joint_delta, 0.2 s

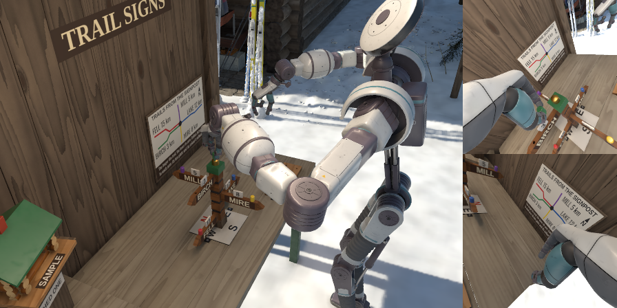R joints 66 68 -65 115 65 -53 18, 631 -281 284, 1 0 -100, 86 50 1, 20, tips 22 29 153, 23 86 155, 9 54 93. L joints 62 81 -44 122 83 -63 10, 568 362 437, 1 0 -100, -87 49 -1, 3, tips 21 -41 153, 24 -73 154, 9 -56 78. Torso joints 553. Base. Camera -112 1559 1347, 38 -74 -56, -90 -43 -3

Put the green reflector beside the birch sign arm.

R500500500500500499500501t500500500i500500500m500500500 L492518509437548510416497t502487496i502512496m500500500 B500500500
